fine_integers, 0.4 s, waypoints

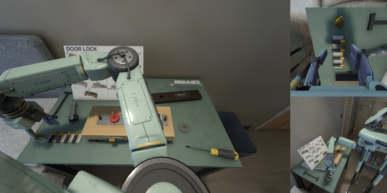R 277 496 76, 0 0 -100, 94 35 0, 65. Base. Head 22 48. Camera 229 29 536, 62 25 -74, 37 -93 0
27676,49574,7591,-17917,-25790,11,6507,0,0,0,3834,8389

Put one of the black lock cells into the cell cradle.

27303,50385,6059,-17925,-25788,-20,6506,-13,-8,1,3804,8379
